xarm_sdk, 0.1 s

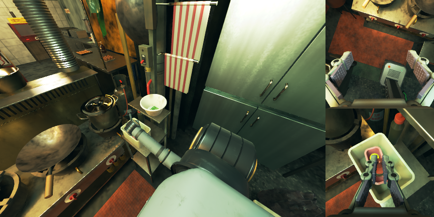R 571 -339 214, 61 -41 -68, -56 -83 0, 10. L 424 345 545, 41 15 -90, 31 -95 -2, 106. Camera 102 -66 823, 44 -59 -68, -80 -60 0
right.set_servo_cartesian([570.8, -339.3, 214.2, -180.0, -47.1, -33.8])
right.set_gripper_position(80)
left.set_servo_cartesian([423.8, 345.1, 545.4, -179.0, -25.7, 17.8])
left.set_gripper_position(850)

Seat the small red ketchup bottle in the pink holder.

right.set_servo_cartesian([570.2, -339.5, 160.2, -179.9, -47.2, -33.8])
right.set_gripper_position(2)
left.set_servo_cartesian([423.9, 344.9, 545.5, -179.0, -25.8, 17.8])
